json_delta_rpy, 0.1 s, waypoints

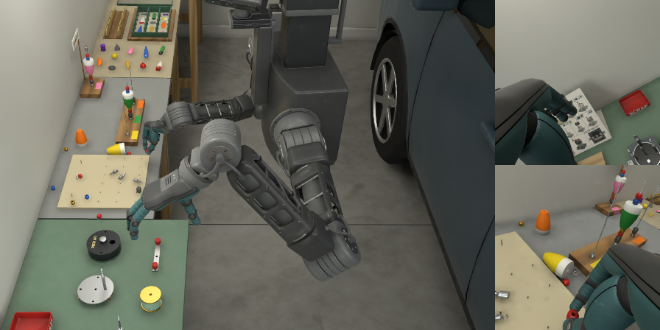R 432 -283 86, 30 13 -94, 40 -92 0, 3, tips 15 32 124, 16 57 126, 7 44 70, -10 41 62. L 382 529 552, 0 0 -100, -100 0 0, 96, tips 15 12 123, 21 -106 124, 4 -106 125, -13 -107 122. Base. Camera 375 1339 1389, -14 -75 -65, -99 15 4

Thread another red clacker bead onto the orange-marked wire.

{"right": {"position": {"x": -0.1, "y": -97.2, "z": 36.7}, "rotation": {"roll": 0.3, "pitch": -0.6, "yaw": -0.5}, "grip": 0.00, "thumb": {"thumb_x": 0.1, "thumb_y": 3.6, "thumb_z": -0.7}, "index": {"index_x": 0.5, "index_y": -3.1, "index_z": 0.2}, "middle": {"middle_x": -0.1, "middle_y": -0.1, "middle_z": 0.5}, "ring": {"ring_x": 0.0, "ring_y": 0.0, "ring_z": -0.1}}, "left": {"position": {"x": -0.2, "y": -0.1, "z": -0.4}}, "base": {"forward": -0.1, "left": 0.2, "turn_left": 0.0}}
